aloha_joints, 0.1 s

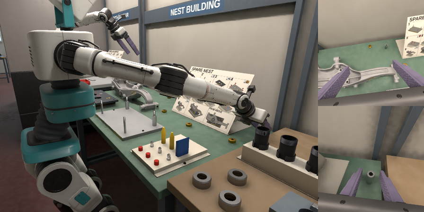R joints 74 51 -92 49 -84 19 -5, 743 -499 29, 79 0 -61, -1 -100 0, 50. L joints 148 57 -117 120 -86 76 59, 489 249 329, 62 0 -79, -1 -100 0, 128. Torso joints 332. Base. Camera -98 -931 384, 53 79 -30, 83 -55 0
[2.579, 0.997, -2.045, 2.093, -1.500, 1.319, 1.035, 1.00, 1.287, 0.883, -1.610, 0.850, -1.464, 0.340, -0.084, 0.39, 0.332, 0.000, 0.000, 0.000]

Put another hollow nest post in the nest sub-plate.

[2.579, 0.997, -2.045, 2.093, -1.500, 1.319, 1.035, 1.00, 1.263, 0.872, -1.601, 0.833, -1.452, 0.320, -0.104, 0.39, 0.332, 0.000, 0.000, 0.000]
